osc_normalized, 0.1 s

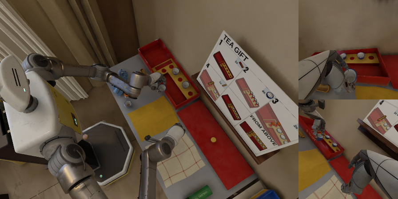R 540 -307 182, 16 6 -99, 92 34 17, 35, tips 13 16 134, 16 86 136, 7 47 80, -11 43 71. L 632 -13 124, 16 -30 -94, -88 -48 0, 27, tips 13 -19 134, 17 -76 136, 7 -48 68, -11 -46 60. Base. Camera 364 -469 1169, 14 37 -92, 88 -48 -6

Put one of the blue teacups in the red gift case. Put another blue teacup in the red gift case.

[0.000, 0.000, 0.000, 0.000, 0.000, 0.000, 0.33, 0.000, 0.000, 0.000, 0.000, 0.000, 0.000, 0.000, 0.000, 0.000, 0.000, 0.000, 0.000, 0.074, -0.071, 0.003, 0.010, -0.008, 0.048, 0.78, 0.000, 0.000, 0.000, 0.000, 0.000, 0.000, 0.000, 0.000, 0.000, 0.000, 0.000, 0.000, 0.000, 0.000, 0.000]
